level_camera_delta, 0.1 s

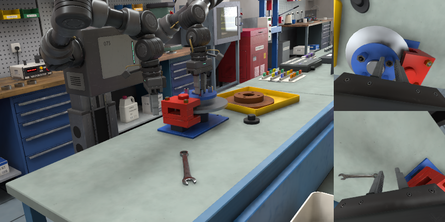R -65 317 1087, 0 100 0, -22 0 98, 32. L 113 306 1291, 0 100 0, -68 0 -73, 28. Base. Camera 459, -2 29 96, 100 7 0

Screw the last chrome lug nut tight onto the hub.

R500500500500500500500 L500500500500444500500 B500500500
